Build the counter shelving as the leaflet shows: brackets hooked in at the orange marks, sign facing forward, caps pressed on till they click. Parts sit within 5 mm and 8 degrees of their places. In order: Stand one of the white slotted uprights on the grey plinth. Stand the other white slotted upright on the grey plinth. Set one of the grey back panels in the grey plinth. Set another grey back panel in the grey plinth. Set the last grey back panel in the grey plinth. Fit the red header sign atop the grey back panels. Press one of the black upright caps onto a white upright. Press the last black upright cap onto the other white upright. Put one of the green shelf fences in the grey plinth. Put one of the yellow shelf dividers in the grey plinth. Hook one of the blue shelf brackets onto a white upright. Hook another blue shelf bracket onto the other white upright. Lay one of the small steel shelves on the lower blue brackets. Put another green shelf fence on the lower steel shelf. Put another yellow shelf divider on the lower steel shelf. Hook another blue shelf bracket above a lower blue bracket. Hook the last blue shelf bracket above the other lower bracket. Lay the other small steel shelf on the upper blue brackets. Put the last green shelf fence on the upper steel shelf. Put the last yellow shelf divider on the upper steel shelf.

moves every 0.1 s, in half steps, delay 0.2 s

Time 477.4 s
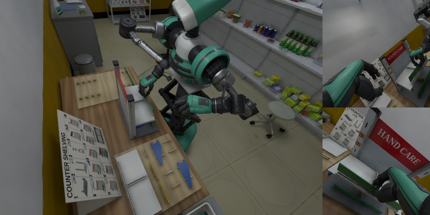C549 R490665417492599488410488459000t515540624i524553625m507553624r490542556l478542550e456596488 L531623354452586520587550495028t516475624i524432626m507432626r490460566l479461559e628645380

R498508507503500501500
R499510503505500503500
R499514496506500498500
R498516494506500494500
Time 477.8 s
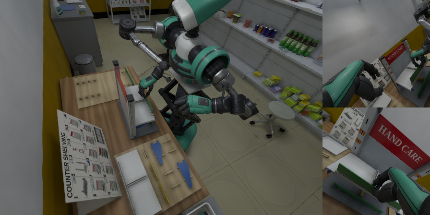C549 R490668418492599489410488459000t515540624i524553625m507553624r490542556l478542550e456597488 L531623354452586520587550495028t516475624i524432626m507432626r490460566l479461559e628645380

R496510495504500492500
R497504499
hold
hold
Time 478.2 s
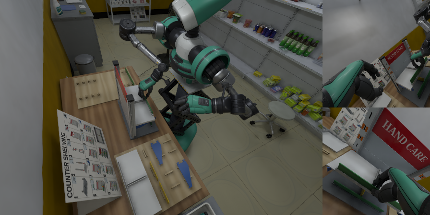C549 R489671417494600493409492458000t515540624i524553625m507553624r490542556l478542550e456599487 L531623354452586520587550495028t516475624i524432626m507432626r490460566l479461559e628645380

R500488500t502516494i498493497m499491495r500501499e502486499
R500476500
R500470500
R500472500
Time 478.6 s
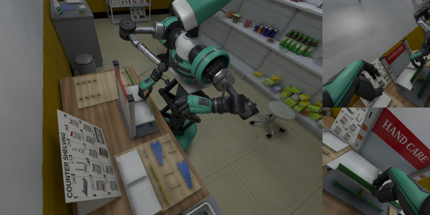C549 R489670417495600493409492459000t515540624i523553625m507553624r490542556l478542550e456598488 L531623354452586520587550495028t516475624i524432626m507432626r490460566l479461559e628645380

hold
hold
R500498500
hold
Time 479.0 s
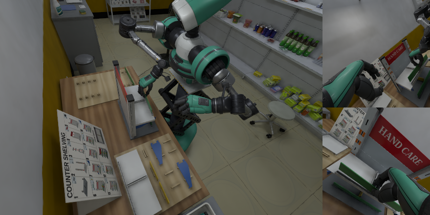C549 R489665417495600492409492458000t516540624i523554625m507553624r490543555l478542550e456595489 L531623355452586520587550495028t516475624i524432626m507432626r490460566l479461559e628645380

hold
R502500499498496501500
R502498499496494501500
R503498501494494502500
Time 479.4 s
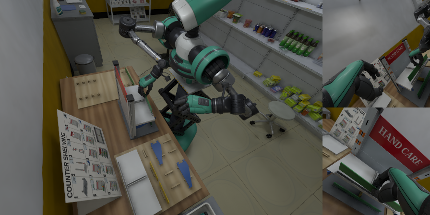C549 R489665417495600492409492458000t516540624i523554625m507553624r490543555l478542550e456595489 L531623354452586520587550495028t516475624i524432626m507432626r490460566l479461559e628645380

R504496501494496502500
hold
R500498500
hold
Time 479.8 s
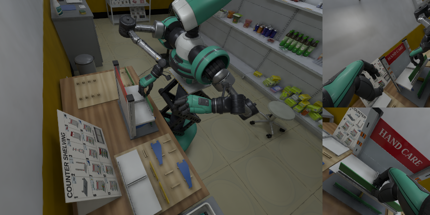C549 R490665417494599489411490455000t516540624i523554625m507553624r490543555l478542550e456595490 L531623354452586520587550495028t516475624i524432626m507432626r490460566l479461559e628645380

hold
R500508500497500499500
R501514502
R499516503
R499512503
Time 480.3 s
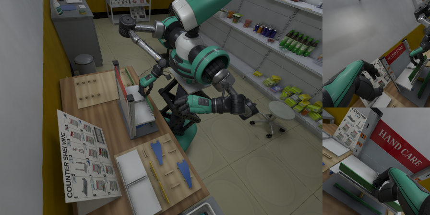C549 R490665417494599488411489455000t516540624i523554625m506553624r490543555l478542550e455596490 L531623354452586520587550495028t516475624i524432626m507432626r490460566l479461559e628645380

R497508505
R498506507
R499506504503500501500
R500510500507500502500
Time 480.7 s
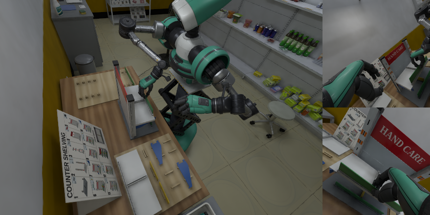C549 R490668417494599488411489455000t516540624i523554625m507553624r490543555l478542550e455597490 L531623354452586520587550495028t516475624i524432626m507432626r490460566l479461559e628645380

R498512494508498497500
R496512493506500492500
R497508497504500492500
hold
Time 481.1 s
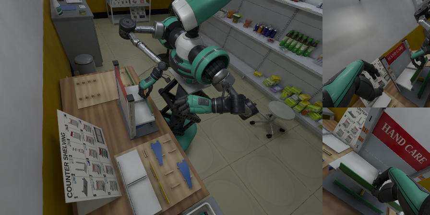C549 R489670417495599491411491455000t516540624i523554625m506553624r490543555l478542550e455598489 L531623354452586520587550495028t516475624i524432626m507432626r490460566l479461559e628645380

hold
Rt500516493i499493497m499492496
Rt500512495i500495498m499494497
Rt500504498i500498499m500498499
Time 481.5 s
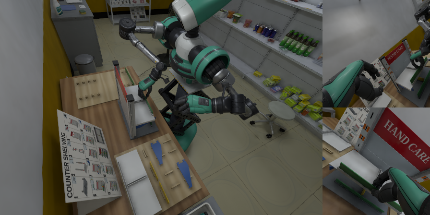C549 R489671417498600493411495455000t516540624i523554625m506553624r490543555l478542550e455599490 L531623354452586520587550495028t516475624i524432626m507432626r490460566l479461559e628645380

Rt500499500i499501500m500501500
Rt500499500i499502500
Rt500499500i500502500m500502500
Rt500498500i500503500m500503500
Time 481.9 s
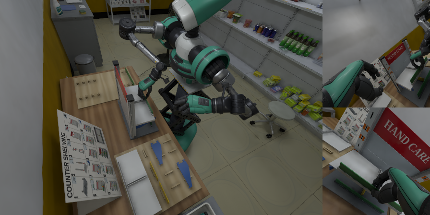C549 R489671417498600493411495455001t516538624i523555625m506554624r490543555l478542550e455599490 L531623354452586520587550495028t516475624i524432626m507432626r490460566l479461559e628645380

Rt500494500i500506500m500506500r500499501l500499501
Rt500490500i500509500m500510501r500499502l500499503
Ri501508500m500509501r500499505l501497504
Rr500499504l501498506
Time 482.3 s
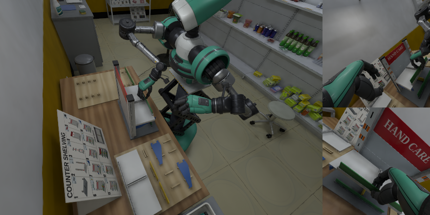C549 R489671417498600493411495455010t515534624i523559625m506558624r490542556l478541551e455599490 L531623354452586520587550495028t516475624i524432626m507432626r490460566l479461559e628645380

Rr500499507l500499503
Rl500500502
Rr500499504l500500502
Rr500500502
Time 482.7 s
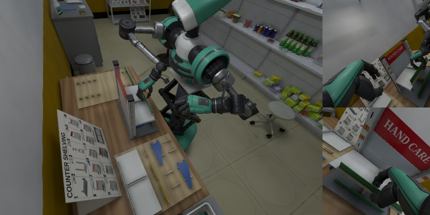C549 R489671417498600493411495455023t515528624i524566625m506566625r490541563l478539556e455599490 L531623354452586520587550495028t516475624i524432626m507432626r490460566l479461559e628645380

hold
Rl501500502
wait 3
R500500500
R500502500
Re501494497
hold
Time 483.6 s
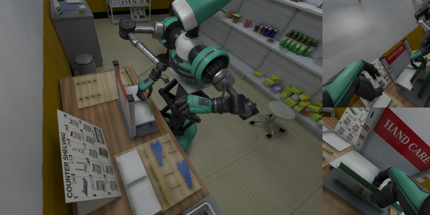C549 R489671417498600493411495455024t515527624i524566625m506566625r490541566l479539560e455599490 L531623354452586520587550495028t516475624i524432626m507432626r490460566l479461559e628645380

hold
hold
R500474500 L498510488498502513500i500502499m500502499
R500448500 L498524475498506526500t500495499i500505499m500504499r500500499l500500499
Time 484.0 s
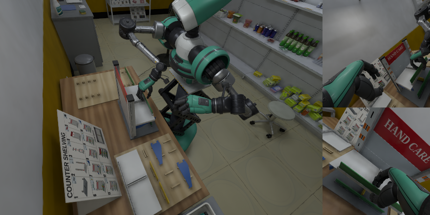C549 R489671417498600493411495455024t515527624i524566625m506566625r490541566l479539560e455598490 L531623354452586520587550495028t516475624i524432626m507432626r490460566l479461559e628645380

R500420500 L501540458497510541500t499499500i500501500m500501500r500499500l500500501
R500402500e503450522 L499552446494510551500t500498500i500501500m500501500l501500500
R499384498e504444526 L496566432494502559500t500493499i500503499m500504499r500500498l500500498
R499374498e507442527 L494576424496490558500t500500501i500499500m500499500r500501500l500501500
